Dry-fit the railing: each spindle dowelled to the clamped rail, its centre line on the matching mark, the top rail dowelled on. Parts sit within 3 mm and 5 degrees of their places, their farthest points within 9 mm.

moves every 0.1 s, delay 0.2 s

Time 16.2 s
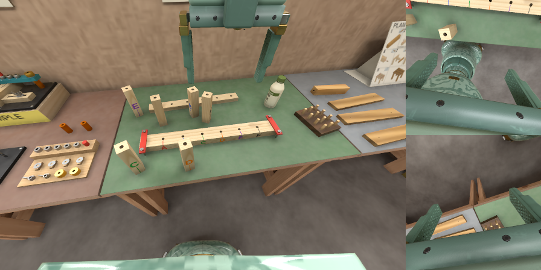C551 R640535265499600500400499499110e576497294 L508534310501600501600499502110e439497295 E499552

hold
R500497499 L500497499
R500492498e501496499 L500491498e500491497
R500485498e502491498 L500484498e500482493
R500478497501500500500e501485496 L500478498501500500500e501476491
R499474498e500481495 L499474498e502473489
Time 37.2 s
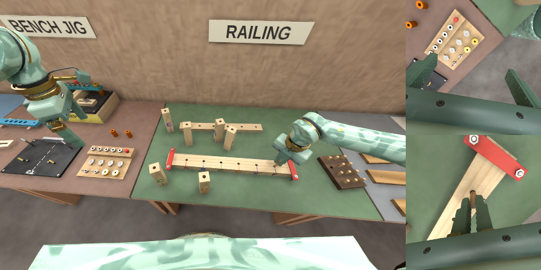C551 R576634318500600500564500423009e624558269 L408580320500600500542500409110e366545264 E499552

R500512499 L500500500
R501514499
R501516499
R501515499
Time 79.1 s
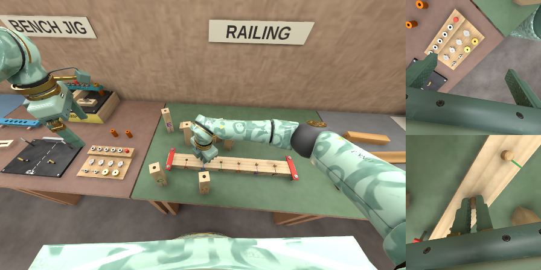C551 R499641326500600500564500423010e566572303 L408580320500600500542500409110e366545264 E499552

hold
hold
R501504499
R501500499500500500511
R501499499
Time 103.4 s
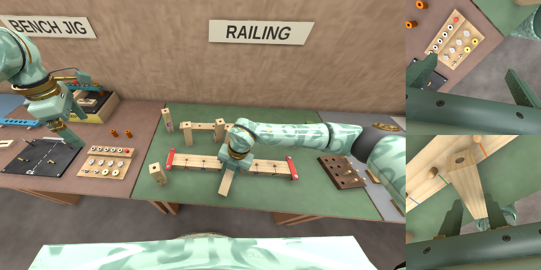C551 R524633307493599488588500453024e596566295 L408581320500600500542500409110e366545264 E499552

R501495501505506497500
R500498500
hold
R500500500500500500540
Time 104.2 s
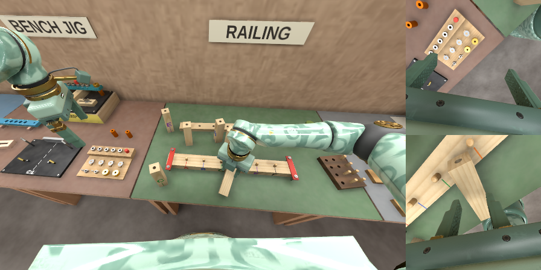C551 R525631308496600494584500446053e596565296 L408581320500600500542500409110e366545264 E499552

R502502502492494505500
R502502502492494504500
R502503501491494504500
R501505500491495504500
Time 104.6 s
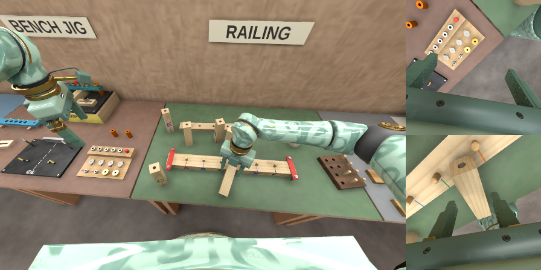C551 R526632309490597480589500455055e597565295 L408581320500600500542500409110e366545264 E499552

R500510498493496503500
R499515496496497502500
R498518494
R497519493
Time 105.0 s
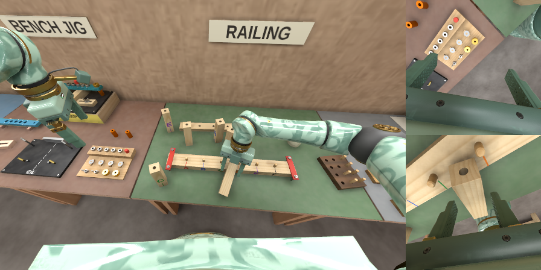C551 R526637309487594469592500460055e596568295 L408581320500600500542500409110e366545264 E499552

R498517494
R498512496
R499507497
R500503498
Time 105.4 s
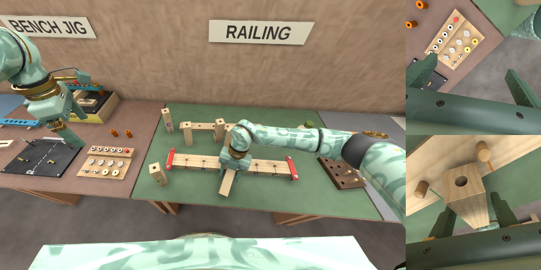C551 R525644306487594469592500461055e594572294 L408581320500600500542500409110e366545264 E499552

hold
R500500499500500500460
R500499500500500500460
R500499500500500500460
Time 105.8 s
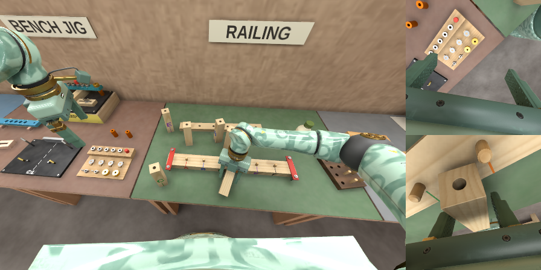C551 R525645306487594469592500461050e594572293 L408581320500600500542500409110e366545264 E499552

R500499500500500500490
R500500499500500500490
R500500499500500500490
hold
R500499500
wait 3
R500492500
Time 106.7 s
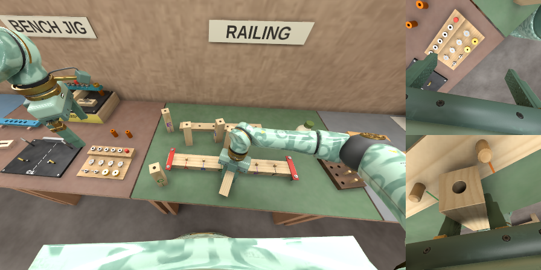C551 R525645306487594469592500461034e594572293 L408581320500600500542500409110e366545264 E499552

R500485500500501500500
R500484501503504499500
R501487501506507497500
R501489502508508496500
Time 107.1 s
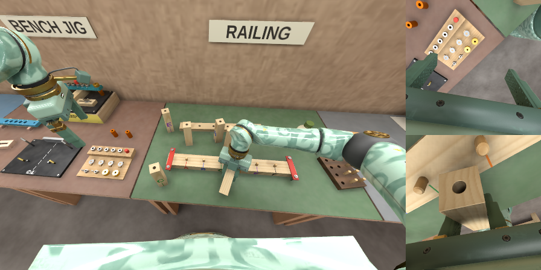C551 R524640306486595471591500458034e596570294 L408581320500600500542500409110e366545264 E499552

R500490502508508496500
R500491502507508496500
R501491502507509495500
R502491502507509495500
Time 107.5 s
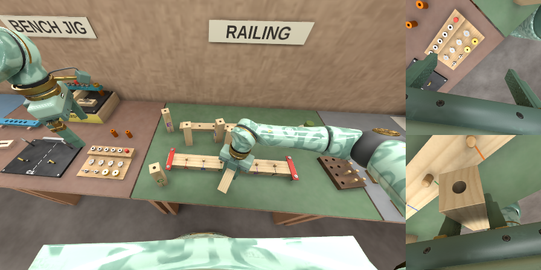C551 R525636307490598484585500447034e597568294 L408581320500600500542500409110e366545264 E499552

R501492502507508495500
R502493502507508494500
R502493502507508494500
R502492502507508494500
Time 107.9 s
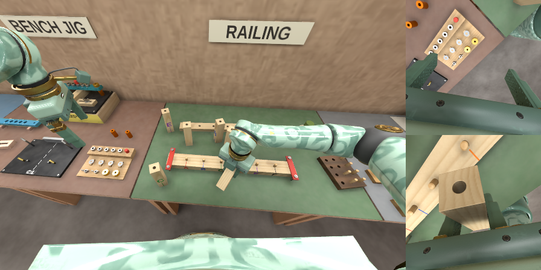C551 R525633308495600494578500438034e597567294 L408581320500600500542500409110e366545264 E499552

R502492502507509494500
R502493502506509494500
R503493502506508493500e490489510
R503492502506508493500e488483512
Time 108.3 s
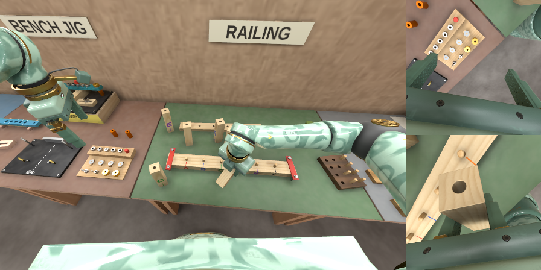C551 R526629309506600505568500427034e594564297 L408581320500600500542500409110e366545264 E499552

R503492502505509493500e487481512
R503492503505509493500e485481512
R504493503505508493500e484481512
R505493503505508492500e483481511
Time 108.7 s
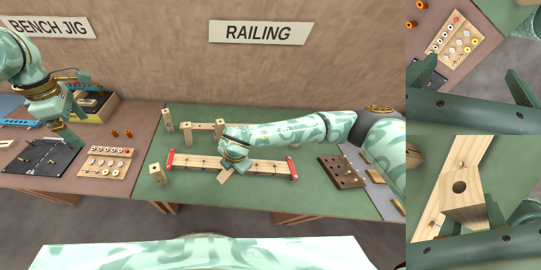C551 R528626311517598512558500418034e588557303 L408581320500600500542500409110e366545264 E499552

R505493502505509492500e482481510
R504493502504509492500e482482509
R504493502504508492500e482485508
R504493503504508492500e484490506
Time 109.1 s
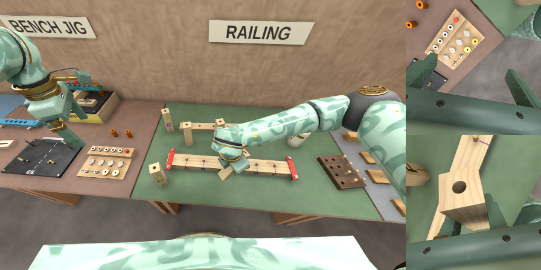C551 R530624312530594516547500412034e581548307 L408581320500600500542500409110e366545264 E499552

R505493503504509492500
R505493503503509492500
R505493503503508492500
R506493503503508491500
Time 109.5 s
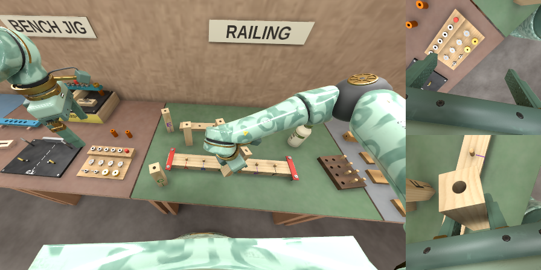C551 R532621313544589516535500406034e574545309 L408580320500600500542500409110e366545264 E499552

R506494503503509491500
R505494503502509491500
R506494503502508491500
R506494504502508492500
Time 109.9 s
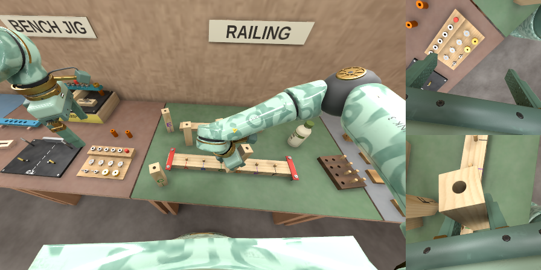C551 R534618315557581512522500402034e567542311 L408581320500600500542500409110e366545264 E499552

R506494504502509492500
R507494504501509491500
R507494504501508491500
R506494504501508491500
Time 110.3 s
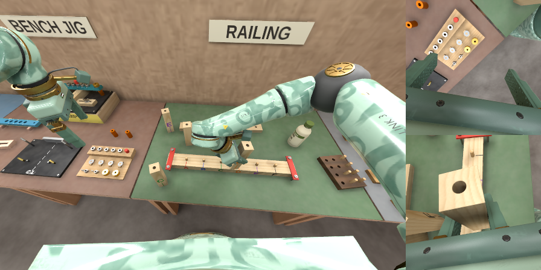C551 R537616317568573506509500400034e562540311 L408581320500600500542500409110e366545264 E499552

R507494505501509491500
R508495506500509491500
R508496506500508492500
R507500507500505495500
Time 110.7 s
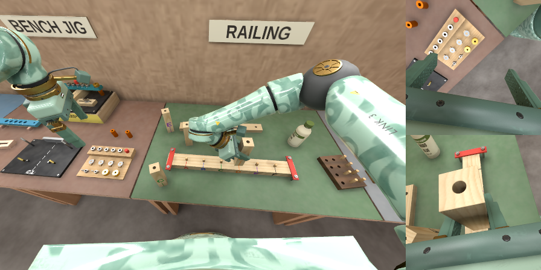C551 R540614319578563496495500400034e556539311 L408581320500600500542500409110e366545264 E499552

R507504507
R505504504500500499500
hold
hold
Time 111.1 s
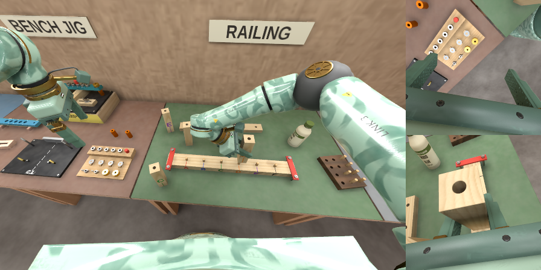C551 R543615321581559492491500400034e555540311 L408581320500600500542500409110e366545264 E499552

hold
R500501500
R499503500500500502500
R498505500501500502500
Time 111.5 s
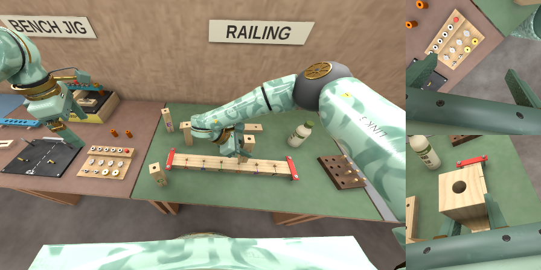C551 R543615322581558493491500400034e555540311 L408581320500600500542500409110e366545264 E499552

R499506500501500502500
R499506499501500502500
R499505499
R499505500500500501500
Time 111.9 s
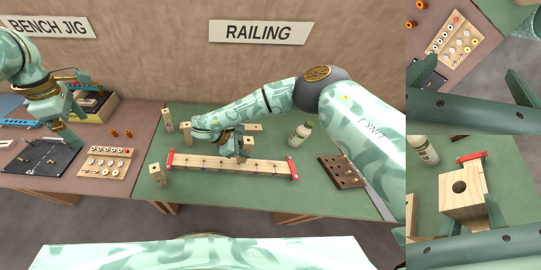C551 R542617322579561493491501400034e556542311 L408581320500600500542500409110e366545264 E499552

R500505500
R500505499
R500505499
R500505500
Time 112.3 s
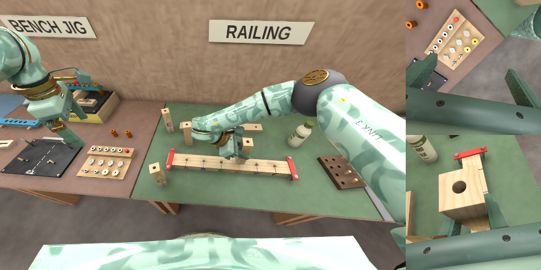C551 R542619322578562493491501400034e556544311 L408581320500600500542500409110e366545264 E499552

R500505500
R500507500
R500508501
R500509501
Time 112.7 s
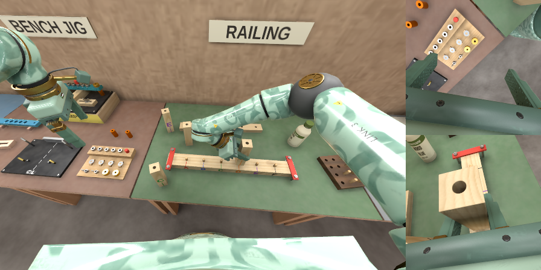C551 R542622322579561493490501400034e555546311 L408581320500600500542500409110e366545264 E499552

R500510501
R501511501
R501511501
R502511500
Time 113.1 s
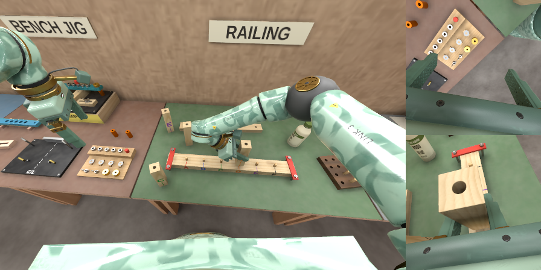C551 R542623322579561493490501400034e554547311 L408581320500600500542500409110e366545264 E499552

R502512500
R502512501
R502512501
hold
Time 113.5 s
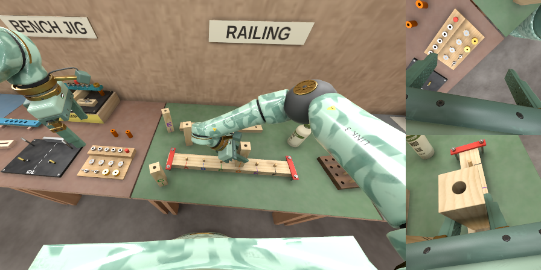C551 R542625322579561493490501400035e554549311 L408581320500600500542500409110e366545264 E499552

hold
hold
R502504500
R502500500500500500520
R502499500
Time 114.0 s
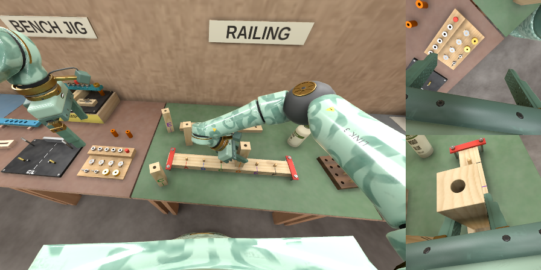C551 R542626322579561493490501400034e554549311 L408581320500600500542500409110e366545264 E499552

hold
hold
hold
hold
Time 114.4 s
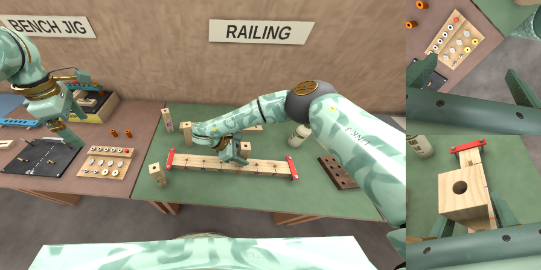C551 R542626322579561493490500400055e555549310 L408580320500600500542500409110e366545264 E499552

hold
hold
R499498500
R494494500
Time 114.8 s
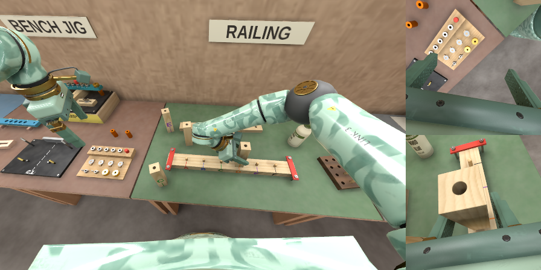C551 R542626322579561493490500400055e555549310 L408580320500600500542500409110e366545264 E499552

R488487501501500501503
R481479502501499505500
R474473502501499510500
R474472503501500514500
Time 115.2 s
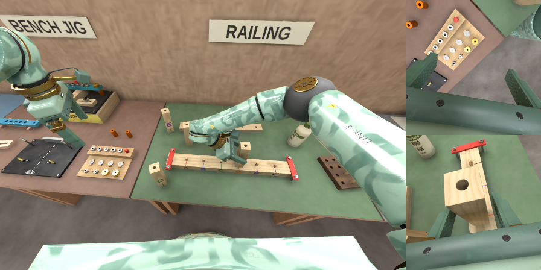C551 R537620322576564494491501400058e553545311 L408581320500600500542500409110e366545263 E499552

R476473507501501516500
R482476512501500517500
R487478516501500517503
R491484521501498517500
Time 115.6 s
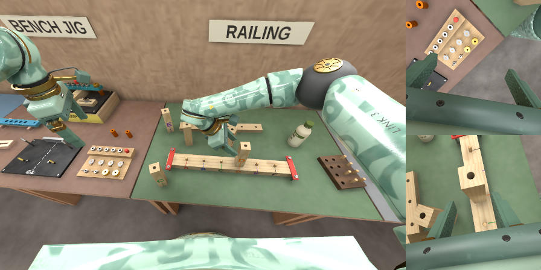C551 R527609326560580495491501400058e558538311 L408581320500600500542500409110e366545264 E499552

R493490526501495517500
R494497530500492517500
R494501531500490517500
R493503532499488517500
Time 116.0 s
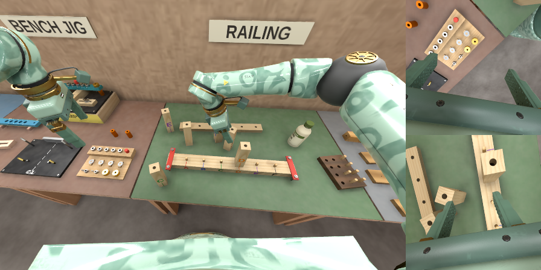C551 R523604337537593499497500400061e567537311 L408580320500600500542500409110e366545264 E499552

R493505532499486517500
R492506534498486517500
R493505534498488515500
R494504529498491512500
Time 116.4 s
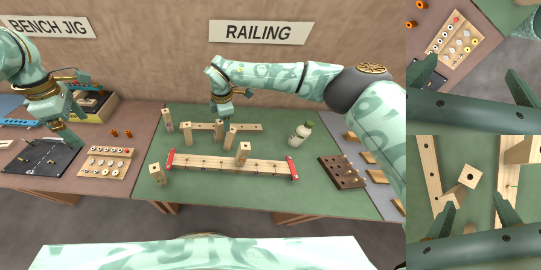C551 R521605349516599502514500401061e572541310 L408580320500600500542500409110e366545264 E499552

R496503520499494508500
R498502510
R499501503500499501500
hold
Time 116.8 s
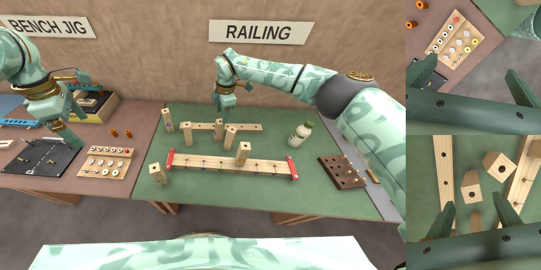C551 R518607361500600500526500403061e569545310 L408581320500600500542500409110e366545263 E499552

hold
R500508499500500500497
R500519499
R500533499500501500494
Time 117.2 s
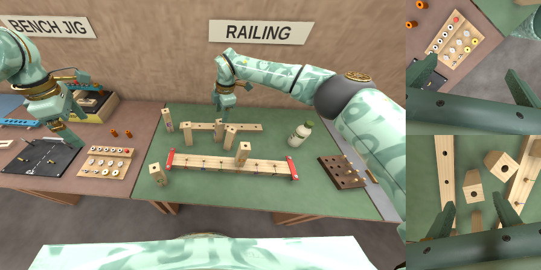C551 R518608361500600500526500403059e569546310 L408581320500600500542500409110e366545264 E499552

R500543499
R500541499501501500500
R500533499
R500523499
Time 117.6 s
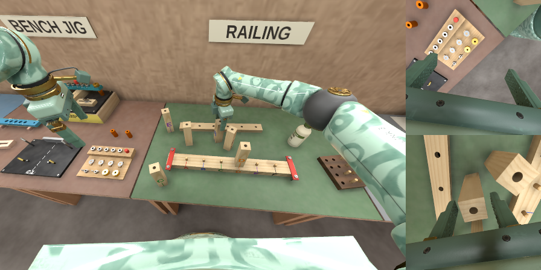C551 R518625361500600500525500403053e566555309 L408581320500600500542500409110e366545263 E499552

R500514499
R500506500
hold
hold
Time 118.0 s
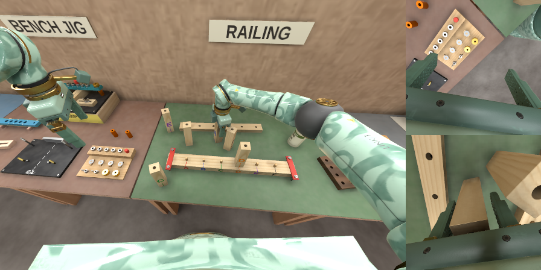C551 R518632360500600500525500403053e565559308 L408581320500600500542500409110e366545264 E499552

R500500499500500500460
R501500499500500500460
R501499500500500500460
R500499500500500500490
R500499499500500500490
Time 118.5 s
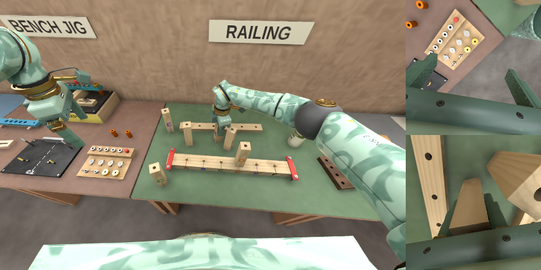C551 R518632360500600500525500403034e565560308 L408581320500600500542500409110e366545264 E499552

R500499499500500500490
hold
hold
hold
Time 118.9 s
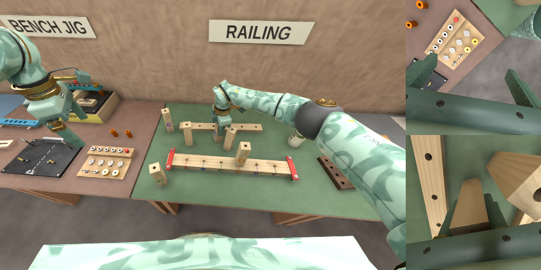C551 R518632360500600500525500403035e565560308 L408581320500600500542500409110e366545263 E499552

hold
R500491500
R500481499
R499468497500496500500
R498457495500491500500
R497455493499487500500
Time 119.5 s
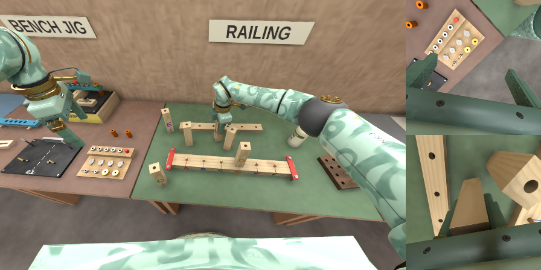C551 R518624360500600500527501404035e567555309 L408581320500600500542500409110e366545263 E499552

R496457491499483500500
R496462489500482499500
R495466488500482499500e505482500
R494469486499481500500e504484500
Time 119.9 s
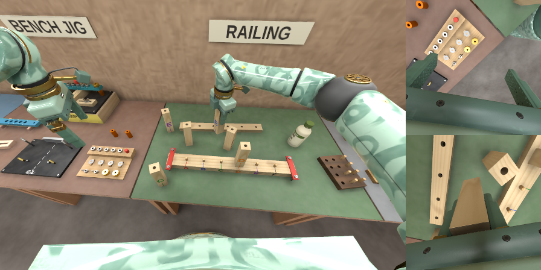C551 R516606356500600501549500413035e571543310 L408581320500600500542500409110e366545263 E499552

R493472484499481500500
R491478480500482500500
R489485476500482500500
R487495473499481500500
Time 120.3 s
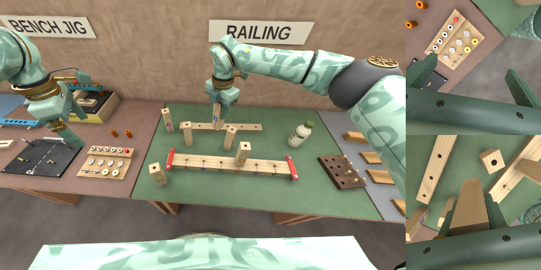C551 R514595351500600500569500428035e573538310 L408581320500600500542499409110e366545264 E499552

R487504473499481500500
R487512474500482500500
R488517474500482500500
R488521473499482501500
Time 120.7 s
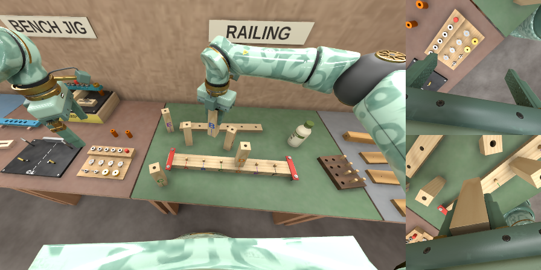C551 R507595338501600500588500453035e573536310 L408581320500600500542500409110e366545264 E499552

R488523473499482501500
R488525473500482500500
R488527474500483500500
R490523480500489500500
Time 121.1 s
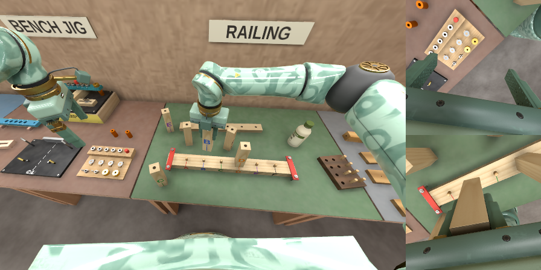C551 R502606326500600500598500479035e571542310 L408581320500600500542500409110e366545264 E499552

R494518487500494500500
R498509494
hold
hold
